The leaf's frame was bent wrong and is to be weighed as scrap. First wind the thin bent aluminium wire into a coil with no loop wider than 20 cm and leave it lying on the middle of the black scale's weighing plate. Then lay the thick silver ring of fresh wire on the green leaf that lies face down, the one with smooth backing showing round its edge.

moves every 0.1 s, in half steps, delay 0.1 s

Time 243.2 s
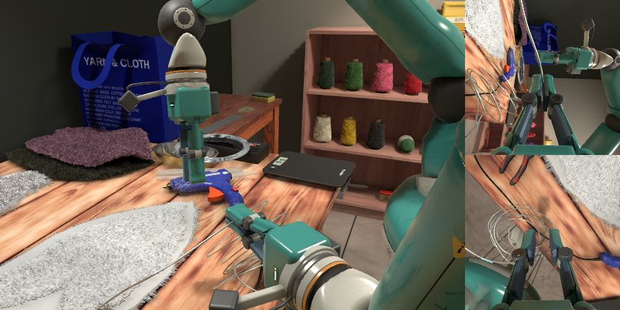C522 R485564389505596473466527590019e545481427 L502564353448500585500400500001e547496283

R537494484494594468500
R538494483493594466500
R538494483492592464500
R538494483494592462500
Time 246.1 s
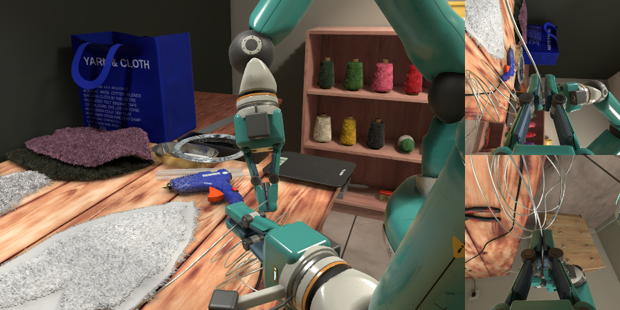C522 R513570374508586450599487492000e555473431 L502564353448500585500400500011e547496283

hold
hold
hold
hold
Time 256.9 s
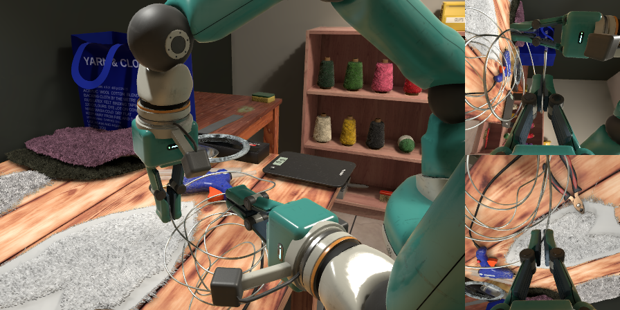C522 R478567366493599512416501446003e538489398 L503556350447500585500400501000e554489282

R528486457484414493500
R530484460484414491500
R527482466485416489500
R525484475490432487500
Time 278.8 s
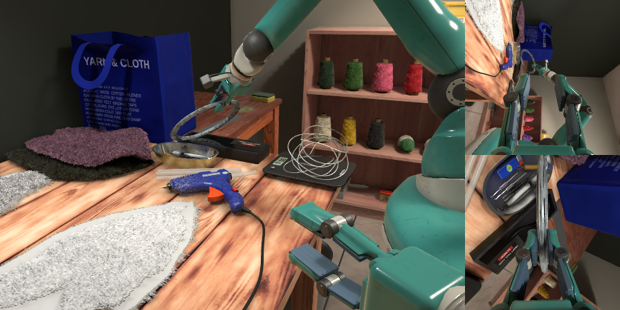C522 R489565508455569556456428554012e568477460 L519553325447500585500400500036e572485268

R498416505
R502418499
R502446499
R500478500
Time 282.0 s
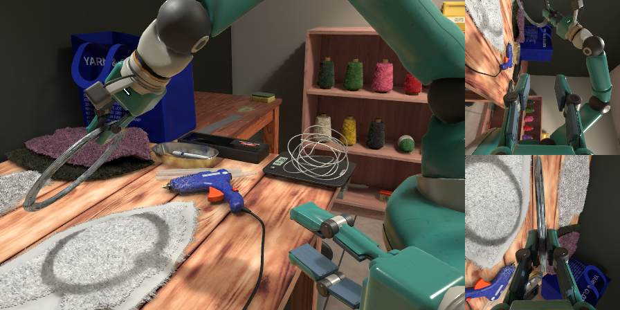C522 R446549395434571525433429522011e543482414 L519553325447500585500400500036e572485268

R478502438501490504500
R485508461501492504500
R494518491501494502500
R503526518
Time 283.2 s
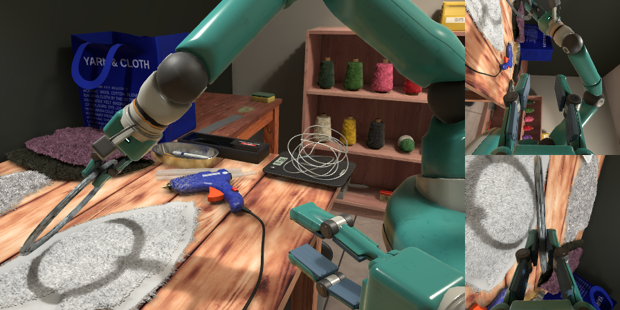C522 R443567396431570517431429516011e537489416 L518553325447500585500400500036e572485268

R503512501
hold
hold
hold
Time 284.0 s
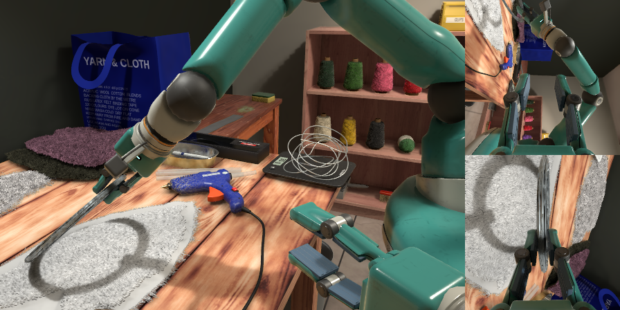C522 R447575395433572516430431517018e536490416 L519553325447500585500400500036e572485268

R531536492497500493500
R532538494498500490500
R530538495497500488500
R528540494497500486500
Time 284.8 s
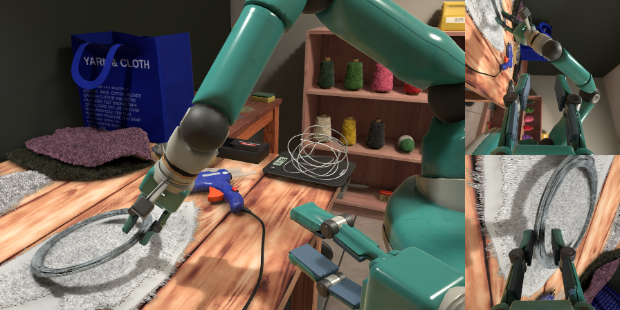C522 R459594392447584512418446520025e533494415 L519553325447500585500400500036e572485268

R512530497497500482500
R510530498495500483500
R510528498496500484500
R508524499496500484500
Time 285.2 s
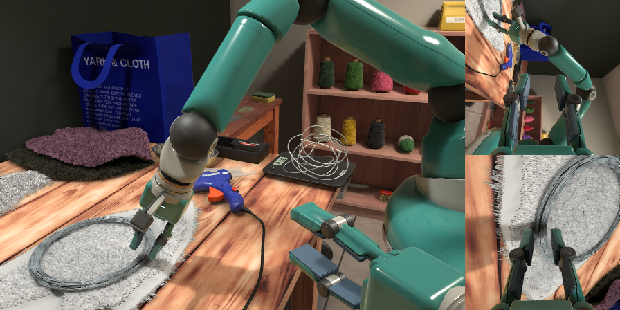C522 R461600391457590510412456521024e530498415 L519553325447500585500400500036e572485268

R506512498
hold
hold
hold
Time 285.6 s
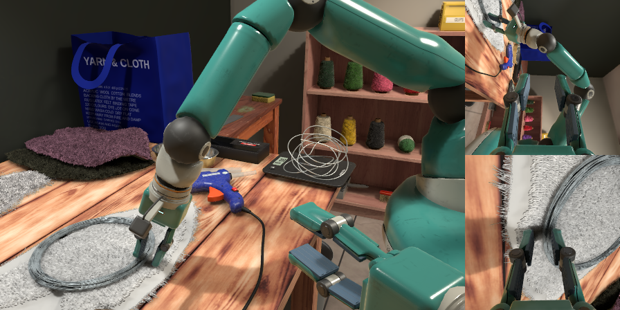C522 R462603391464593508410463522024e528501414 L519553325447500585500400500036e572485268

R503486501500500500508
R507476502
R513466501
R519458499
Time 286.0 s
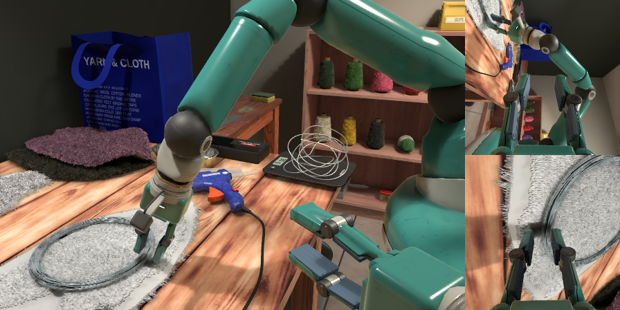C522 R463600391464593508410463522028e529499415 L519553325447500585500400500036e572485268

R523452499
R530448501
R536442505
R542436507
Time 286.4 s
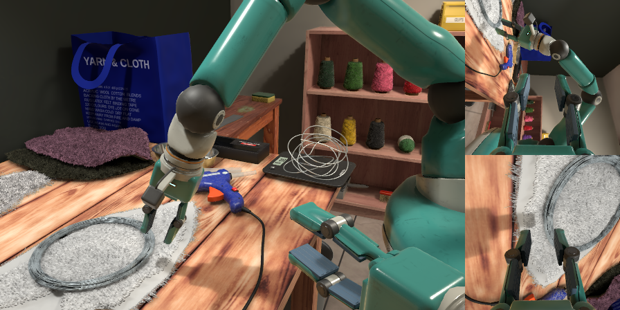C522 R468591391464593508410463522032e535491416 L519553325447500585500400500036e572485268

R544434508
R542440507502500499500
R526464505
hold
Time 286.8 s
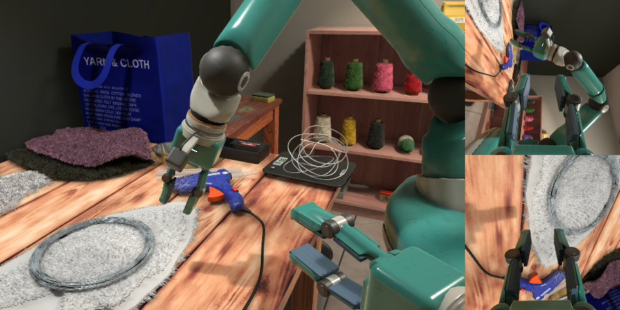C522 R477578393463593509410462521032e545480420 L519553325447500585500400500036e572485268

R500498500
hold
hold
hold
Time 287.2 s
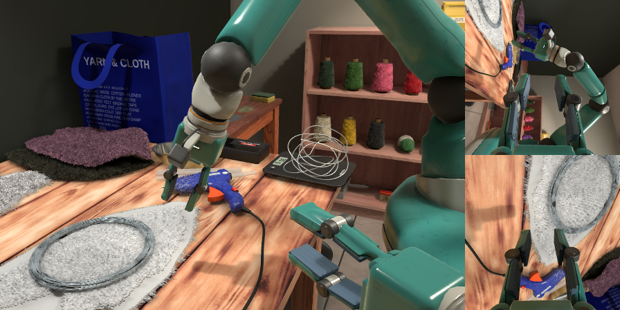C522 R478577393464593509410463521032e546479420 L519553325447500585500400500036e572485268

hold
hold
hold
hold
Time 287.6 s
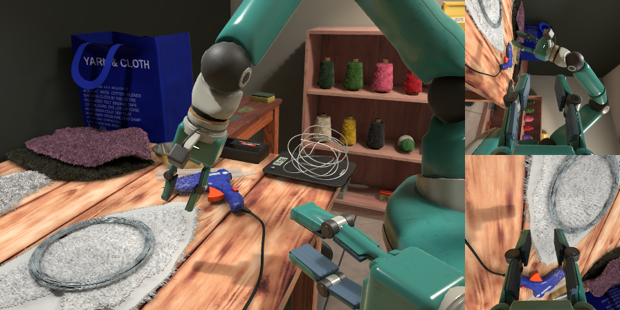C522 R478577393464593509410463521032e546479420 L519553325447500585500400500036e572485268

hold
hold
hold
hold
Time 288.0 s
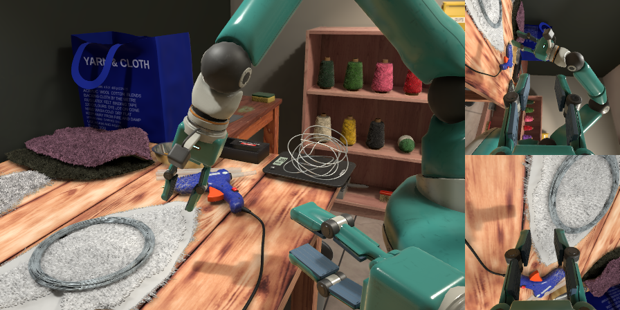C522 R478577393464593509410463521032e546479420 L519553325447500585500400500036e572485268

done
